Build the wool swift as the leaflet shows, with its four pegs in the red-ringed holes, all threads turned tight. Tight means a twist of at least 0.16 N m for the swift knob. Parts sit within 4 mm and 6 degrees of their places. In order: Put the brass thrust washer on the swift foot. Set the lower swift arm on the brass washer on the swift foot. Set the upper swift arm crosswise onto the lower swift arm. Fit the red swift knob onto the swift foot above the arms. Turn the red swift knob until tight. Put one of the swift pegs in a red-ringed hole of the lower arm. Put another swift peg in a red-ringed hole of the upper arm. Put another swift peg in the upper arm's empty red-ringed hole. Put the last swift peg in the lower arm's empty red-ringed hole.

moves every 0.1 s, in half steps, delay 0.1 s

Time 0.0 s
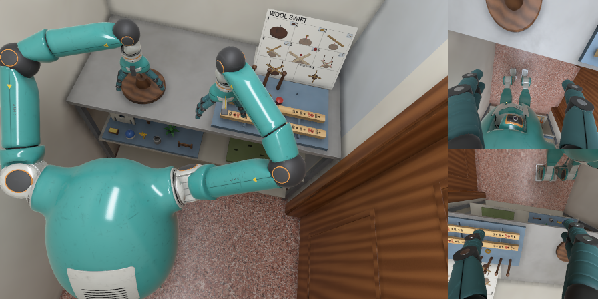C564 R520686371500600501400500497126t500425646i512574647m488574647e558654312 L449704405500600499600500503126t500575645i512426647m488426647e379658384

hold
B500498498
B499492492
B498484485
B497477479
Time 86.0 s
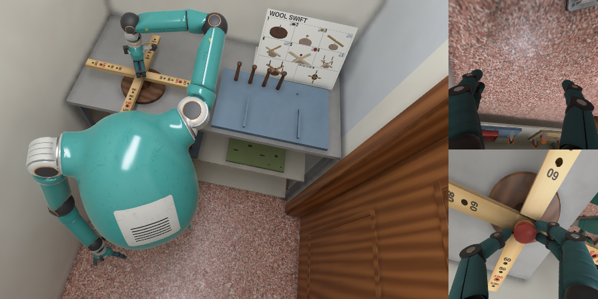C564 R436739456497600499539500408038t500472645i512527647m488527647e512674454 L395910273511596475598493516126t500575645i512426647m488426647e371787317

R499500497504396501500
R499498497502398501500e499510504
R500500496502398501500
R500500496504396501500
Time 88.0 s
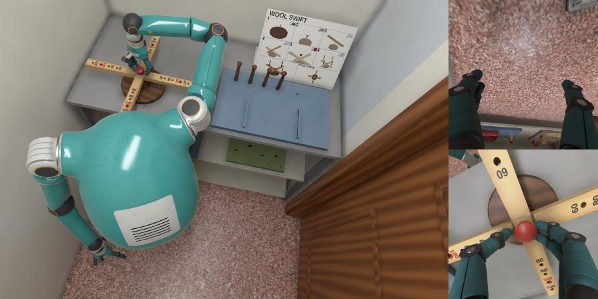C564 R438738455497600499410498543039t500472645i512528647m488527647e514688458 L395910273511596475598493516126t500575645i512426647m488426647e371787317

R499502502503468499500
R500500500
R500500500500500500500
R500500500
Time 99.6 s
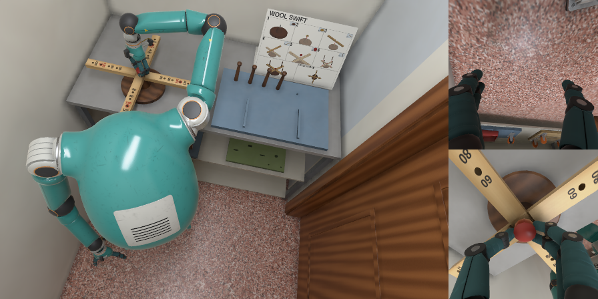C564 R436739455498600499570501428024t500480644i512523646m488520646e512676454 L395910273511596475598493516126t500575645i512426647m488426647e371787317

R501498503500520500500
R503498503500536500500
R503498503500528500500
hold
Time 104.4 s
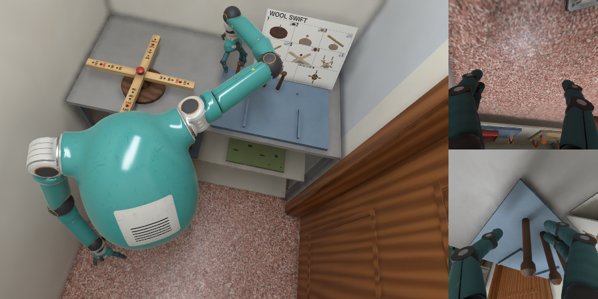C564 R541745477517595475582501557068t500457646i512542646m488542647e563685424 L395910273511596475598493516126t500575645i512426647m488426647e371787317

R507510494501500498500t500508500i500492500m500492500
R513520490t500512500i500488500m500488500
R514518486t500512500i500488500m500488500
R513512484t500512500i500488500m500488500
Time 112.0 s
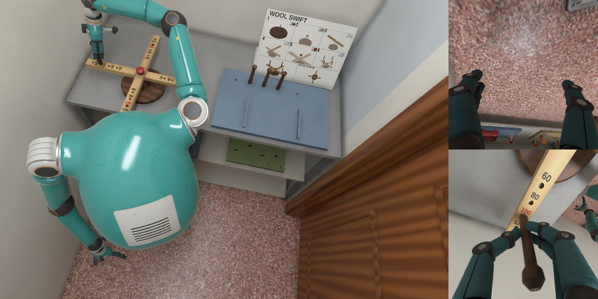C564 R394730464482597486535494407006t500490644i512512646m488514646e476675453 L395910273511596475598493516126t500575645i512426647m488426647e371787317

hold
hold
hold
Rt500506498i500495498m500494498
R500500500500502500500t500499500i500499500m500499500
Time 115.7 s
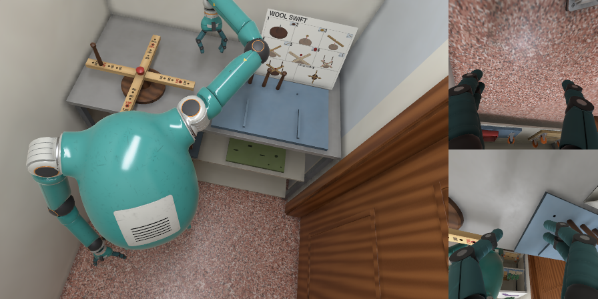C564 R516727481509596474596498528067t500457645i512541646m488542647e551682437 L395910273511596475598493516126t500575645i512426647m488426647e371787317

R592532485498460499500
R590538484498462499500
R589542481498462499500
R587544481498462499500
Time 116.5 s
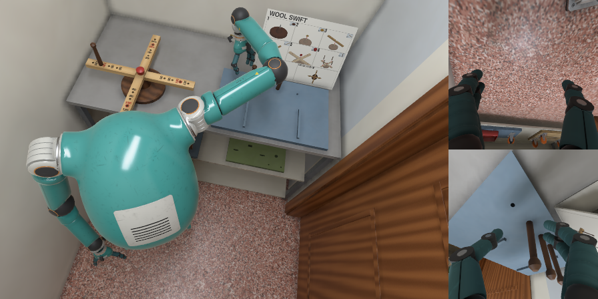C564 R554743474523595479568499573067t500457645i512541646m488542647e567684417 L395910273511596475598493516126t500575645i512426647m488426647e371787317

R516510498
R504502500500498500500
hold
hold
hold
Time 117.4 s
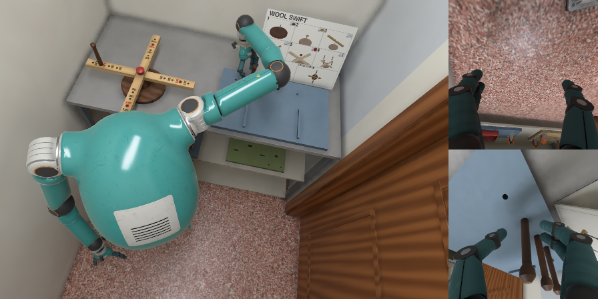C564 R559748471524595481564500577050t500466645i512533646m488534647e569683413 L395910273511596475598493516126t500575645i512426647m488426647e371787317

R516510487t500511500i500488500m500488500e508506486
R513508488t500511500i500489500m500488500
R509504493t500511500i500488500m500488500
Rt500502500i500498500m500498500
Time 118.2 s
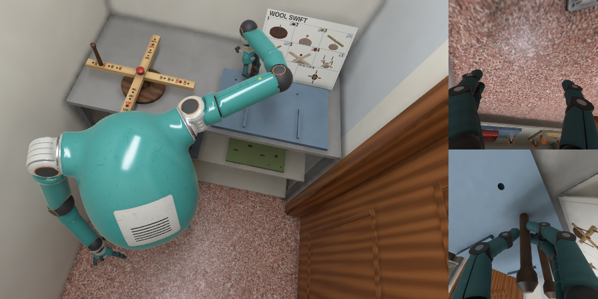C564 R563750468524595481564499577010t500486645i512513646m488513646e571684409 L395910273511596475598493516126t500575645i512426647m488426647e371787317

Rt500515492i500489495m500487494
R500500500t500522487i500484492m500483491
R500490500t500519490i500486494m500485493
R501478498t500522488i500482492m500482492
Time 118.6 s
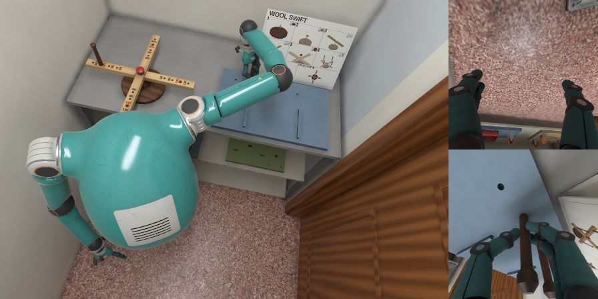C564 R563750468524595481564499577007t500488643i512512645m488511645e571684409 L395910273511596475598493516126t500575645i512426647m488426647e371787317

R501472498t500524487i500480491m500480491
R499472497
R500474500
R499476502t500521489
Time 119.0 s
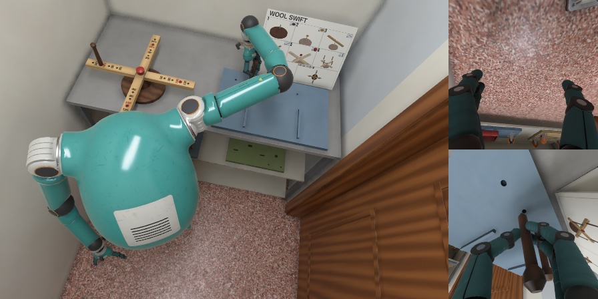C564 R563744468524595481564499577005t500489643i512512646m488512646e571683408 L395910273511596475598493516126t500575645i512426647m488426647e371787317

R499484502t500520489i500481491m500481491
R500494500t500519491i500482492m500482492
Rt500518491i500483492
Rm500483492
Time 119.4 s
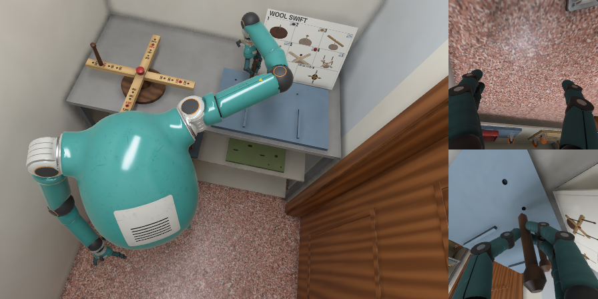C564 R563741468524595481564500577006t500489643i512512646m488512646e571683408 L395910273511596475598493516126t500575645i512426647m488426647e371787317

R497498501t500517492i500484493m500484493
R483488510500492500500t500516492
R466476521500482500500
R449466531502474501500i500485493m500485493
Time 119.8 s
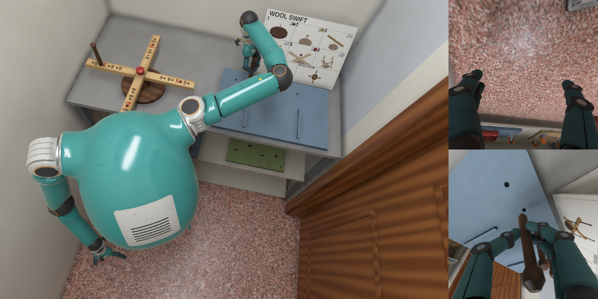C564 R560739470524595482561500579006t500489643i512512646m488512646e570683409 L395910273511596475598493516126t500575645i512426647m488426647e371787317

R435460539503470499500
R427456542503466499500
R422458545502464501500
R420462544502464501500
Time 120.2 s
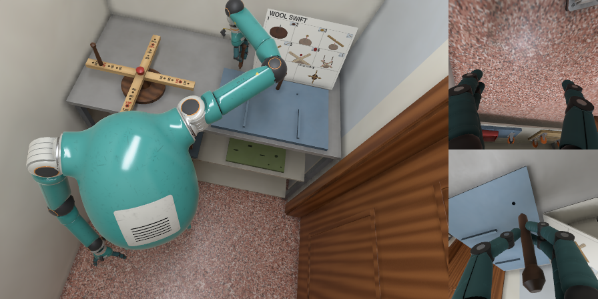C564 R546730478528595490541498591006t500489643i512512646m488512646e566683418 L395910273511596475598493516126t500575645i512426647m488426647e371787317

R418466543504464501500
R415474540504464501500
R412482538504464501500e457492548
R409492535502464501500e454490546
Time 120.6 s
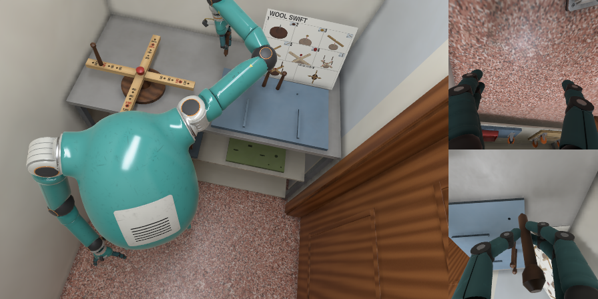C564 R527724488528596499514497599006t500489643i512512646m488512646e558683430 L395910273511596475598493516126t500575645i512426647m488426647e371787317

R405496529501464503500
R403500522501464503500
R405500518503464503500
R404500514503464503500t500515493m500485494
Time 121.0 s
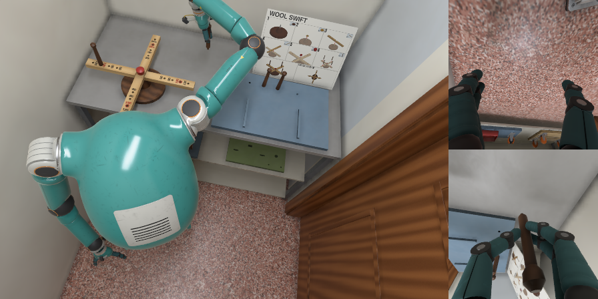C564 R506723494526596508487496599006t500489643i512512646m488512646e547681440 L395910273511596475598493516126t500575645i512426647m488426647e371787317

R401500510503464503500
R400500508501464503500
R403500507501464503500e446492528
R403500505503464503500
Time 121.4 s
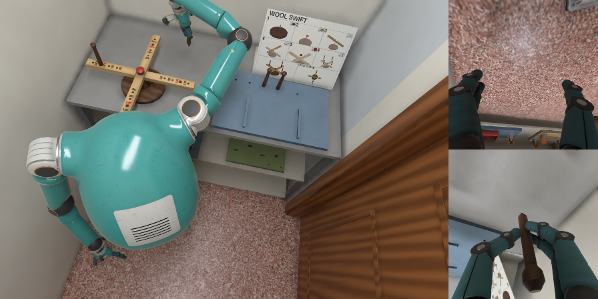C564 R484723497521597516460494592006t500489644i512512646m488512646e536682448 L395910273511596475598493516126t500575645i512426647m488426647e371787317

R402500504503464503500t500514493i500486494m500486494
R402500504501464503500
R403500505500466504500
R413500502500468504500
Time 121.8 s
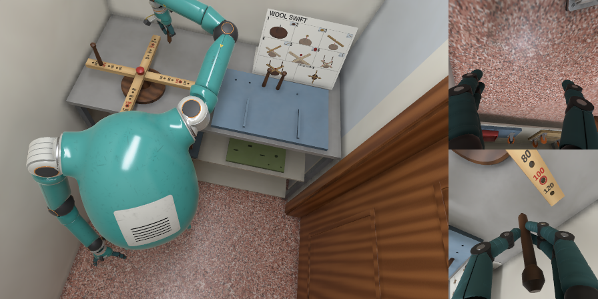C564 R463723498514597521437492577006t500489644i512512646m488512646e523681453 L395910273511596475598493516126t500575645i512426647m488426647e371787317

R426500503501472503500
R443498503501480503500
R461500502501486503500
R480504501
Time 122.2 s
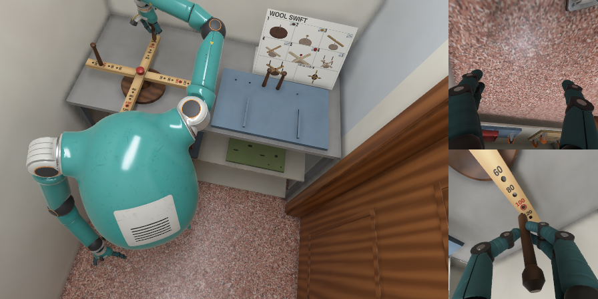C564 R448723498508597524424490565006t500489644i512512646m488512646e511681456 L395910273511596475598493516126t500575645i512426647m488426647e371787317

R496508500500498500500
R502508501
hold
R500502500
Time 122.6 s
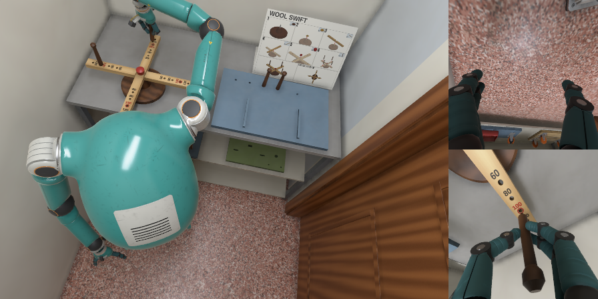C564 R446725499507597524423490563006t500489644i512512646m488512646e510682457 L395910273511596475598493516126t500575645i512426647m488426647e371787317

hold
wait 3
R500506496
R498514493501500498500
R498516495
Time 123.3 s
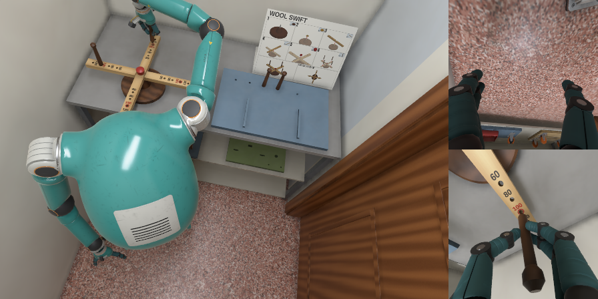C564 R446726498507597524423490563006t500489644i512512646m488512646e510682457 L395910273511596475598493516126t500575645i512426647m488426647e371787317

R499514497
R500512500
R500512500
R500516500
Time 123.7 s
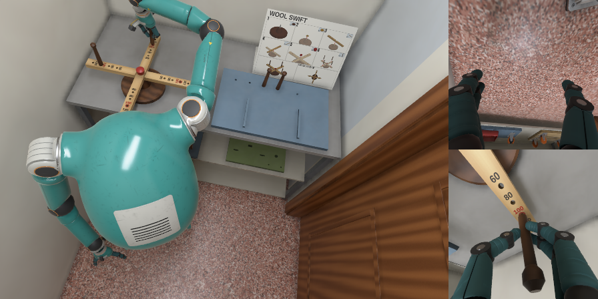C564 R446729498508597524423491563006t500489644i512512646m488512646e510684457 L395910273511596475598493516126t500575645i512426647m488426647e371787317

R500520500
R500514500
hold
hold
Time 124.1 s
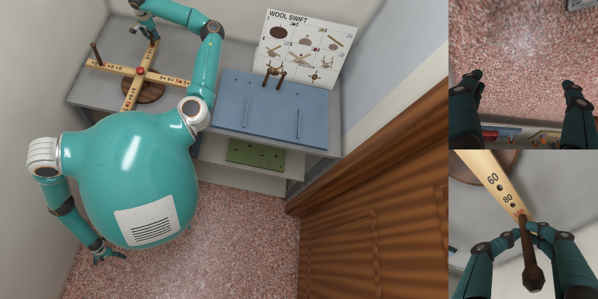C564 R446732498508597524423491563006t500489644i512512646m488512646e511685458 L395910273511596475598493516126t500575645i512426647m488426647e371787317

Rt500510496i500490496m500490496
Rt500503499i500496499m500496499
Rt500499500i500501500m500501500
Rt500498500i500502500m500502500
Rt500497500i500504500m500503500
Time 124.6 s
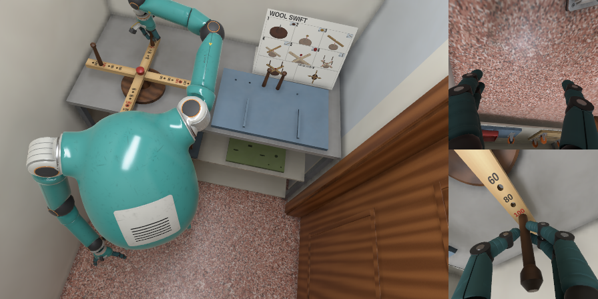C564 R446732497508597524423491563009t500487644i512513646m488513647e511685458 L395910273511596475598493516126t500575645i512426647m488426647e371787317

Rt500496500i500504500m500504500
R497498497t500487500i500514500m500514499
R493494491t500479501i500520500m500521500
R487490484t500476501i500523500m500523500
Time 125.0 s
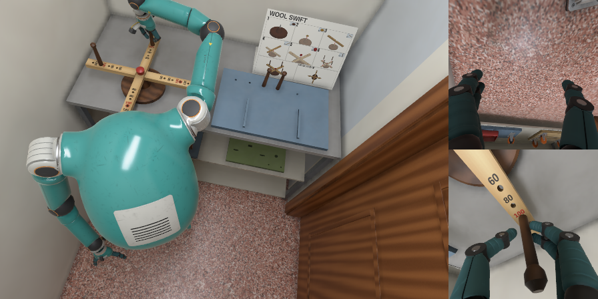C564 R446732497508597524423491563027t500478644i512522646m488522646e511685458 L395910273511596475598493516126t500575645i512426647m488426647e371787317

R482486476
R477478461
R479470444i500504500e491476494
R508472430e519476490
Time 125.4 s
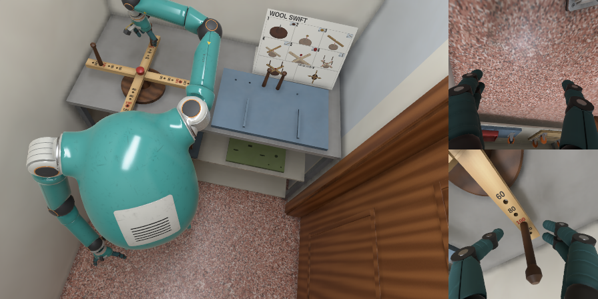C564 R441728490508597524423490563066t500458645i512540646m488541646e508683457 L395910273511596475598493516126t500575645i512426647m488426647e371787317

R542480420m500501500e549480485
R565484418498500499500
R571486418
R570486420
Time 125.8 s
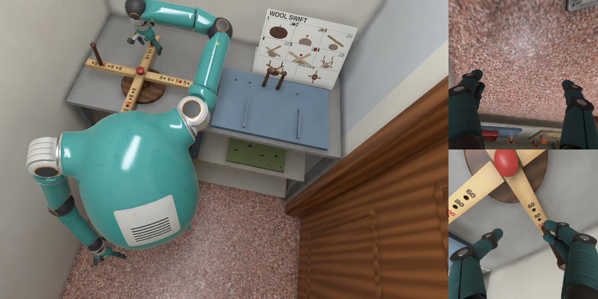C564 R450723473508597525423490563067t500457645i512541646m488541646e517679454 L395910273511596475598493516126t500575645i512426647m488426647e371787317

R572488421
R577490425
R581490431e577488453
R586492435e579490443
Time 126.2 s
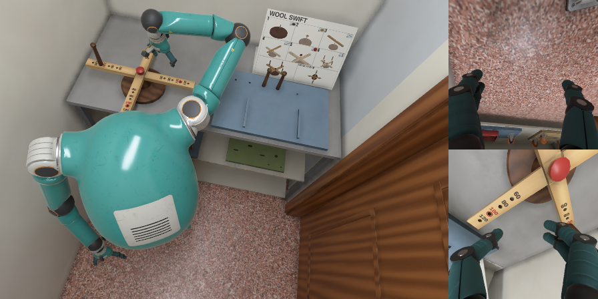C564 R466720456508596525423490563067t500457645i512541646m488542646e533677447 L395910273511596475598493516126t500575645i512426647m488426647e371787317

R588494440e586500435
R593498449498502499500e588508423
R596500458498506499500e590510409
R594500475497518497500
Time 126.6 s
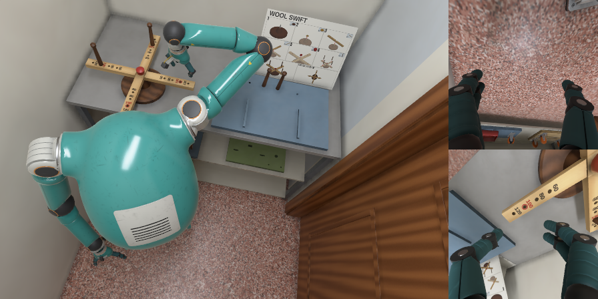C564 R486719444508596525423490563067t500457645i512541646m488542646e552677433 L395910273511596475598493516126t500575645i512426647m488426647e371787317

R591498488497530497500
R587500502497536497500
R586500510500538496500
R583500520500538496500
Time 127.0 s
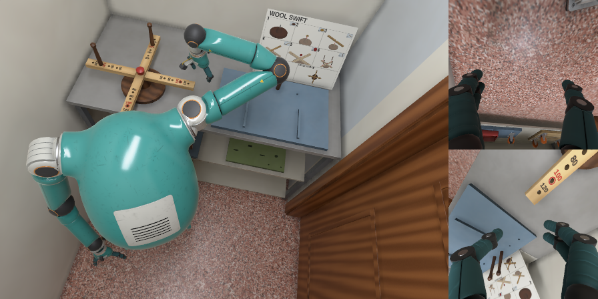C564 R506719442515597521439492579067t500457645i512541646m488542646e567680414 L395910273511596475598493516126t500575645i512426647m488426647e371787317

R582498526500538496500
R580498532499536497500e516512459
R580500536499536497500
R578500537500536496500
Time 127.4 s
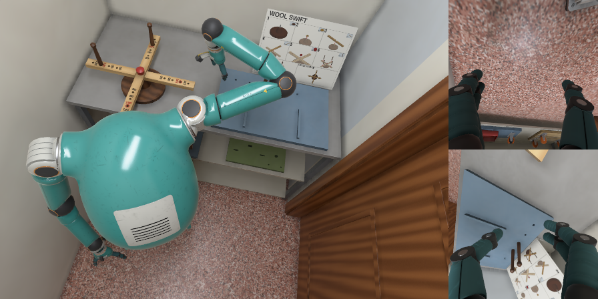C564 R525719448522597515464494593067t500457645i512541646m488542646e573682402 L395910273511596475598493516126t500575645i512426647m488426647e371787317

R578500537500538496500e503488477
R579500540499538497500e498476478
R579500540499536497500e494472483
R579500540500536496500
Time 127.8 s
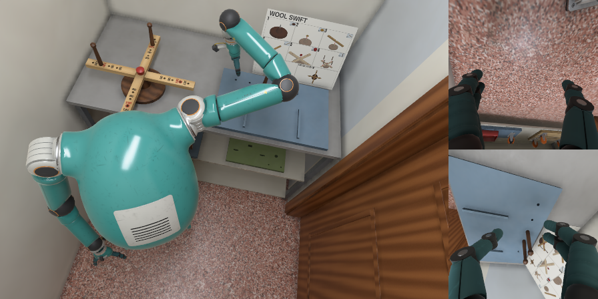C564 R543719456527596506492496600067t500457645i512541646m488542646e573680397 L395910273511596475598493516126t500575645i512426647m488426647e371786317

R579500540499536497500
R579504540499536497500
R578510537499536497500
R574522536499536497500
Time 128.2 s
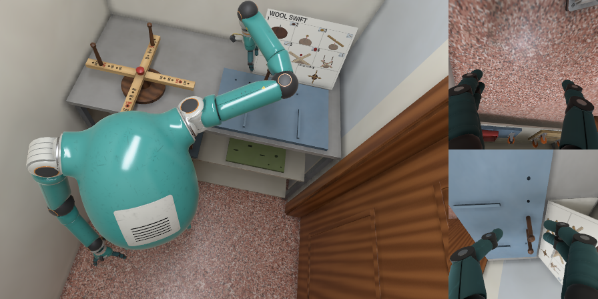C564 R560720464528596496519498598067t500457645i512541646m488542646e572678398 L395910273511596475598493516126t500575645i512426647m488426647e371787317

R568538534499536497500
R551558524499536497500
R530572516499536497500
R514574508498534499500
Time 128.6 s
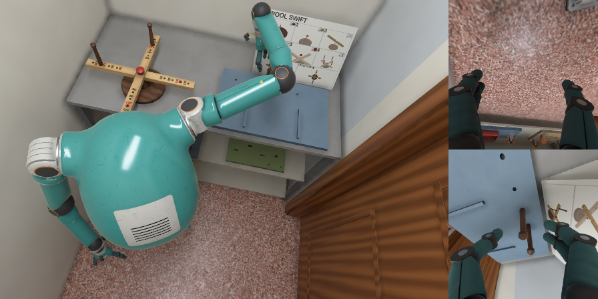C564 R573730470527595487546499589067t500457645i512541646m488542646e571678403 L395910273511596475598493516126t500575645i512426647m488426647e371787317

R503570503500528500500
R500552500500522500500
R498534499500514500500
R498518499500506500500
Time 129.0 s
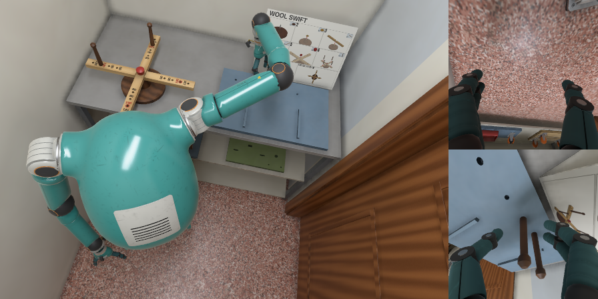C564 R574743471524595481562500578067t500457645i512541646m488542646e570680408 L395910273511596475598493516126t500575645i512426647m488426647e371787317

R500506500500502500500
R500500500
hold
hold
R507512492t500509500i500492500m500492500
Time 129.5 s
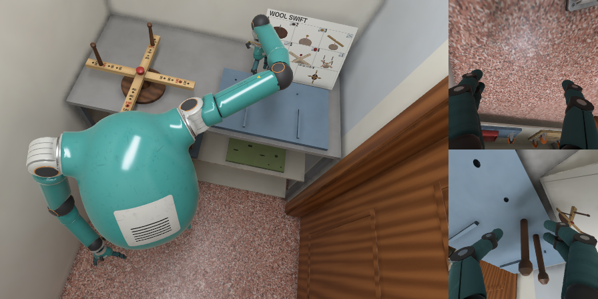C564 R574744471524595480564500577067t500457645i512541646m488542646e570680408 L395910273511596475598493516126t500575645i512426647m488426647e371787317

R516524482t500512500i500488500m500488500
R518522481t500512500i500488500m500488500
R517516483t500512500i500488500m500488500e507502483
R517512485t500512500i500488500m500488500
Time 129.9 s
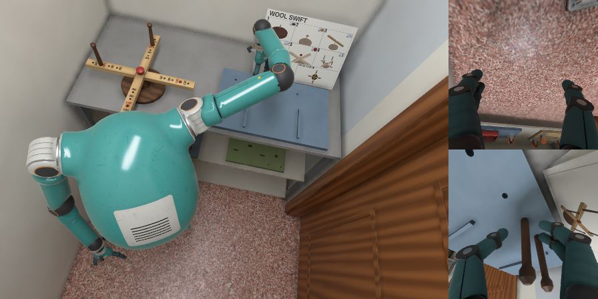C564 R577748468524595480564500577047t500468645i512532646m488532647e570679406 L395910273511596475598493516126t500575645i512426647m488426647e371787317

R516508487501500503500t500512500i500488500m500488500
R510504491t500512500i500488500m500488500
R503502497500500500500t500503499i500498499m500497499
Rt500513495i500490497m500490497
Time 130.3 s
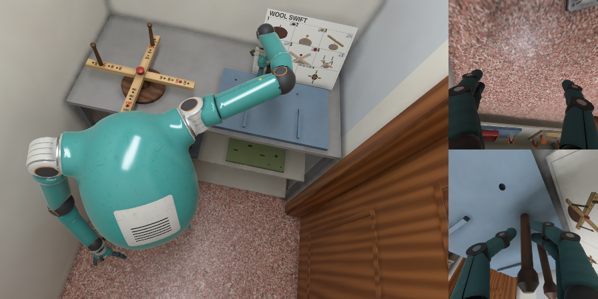C564 R580750465523595481564500577019t500482646i512518647m488518647e571679403 L395910273511596475598493516126t500575645i512426647m488426647e371787317

Rt500502500i500498500m500498500
Rt500511497i500491498m500492498
Rt500519490i500484493m500484493
Rt500526485i500479490m500479490
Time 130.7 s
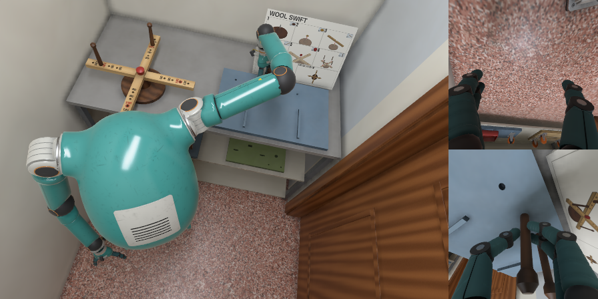C564 R580750465524595481564500577009t500487644i512514646m488514646e571679403 L395910273511596475598493516126t500575645i512426647m488426647e371787317

R500498500t500523487i500480491m500481491
R500488500
R501478498t500521488m500482492
R501474498
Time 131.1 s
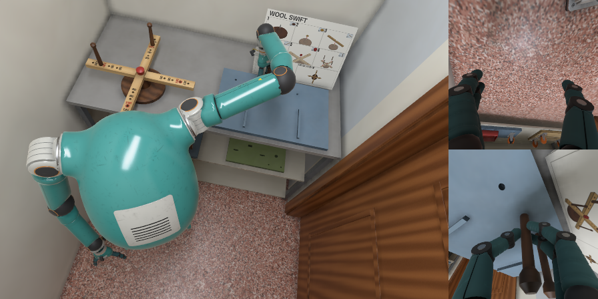C564 R580749465524595481564500577006t500490643i512514646m488512645e571679403 L395910273511596475598493516126t500575645i512426647m488426647e371787317

R500472500t500520489i500481491m500483492
R500472500
R500476500
R499484502
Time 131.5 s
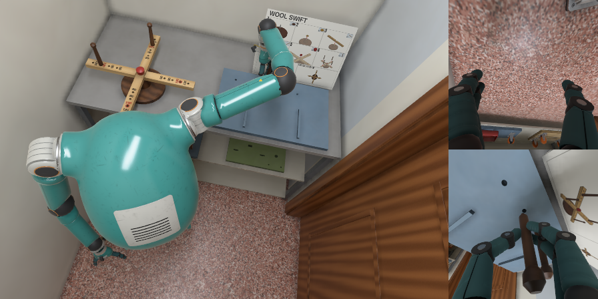C564 R580743465523595481564500577006t500490643i512513646m488512645e571679402 L395910273511596475598493516126t500575645i512426647m488426647e371787317

hold
hold
hold
R483488489500506500500t500519490i500481492m500483493
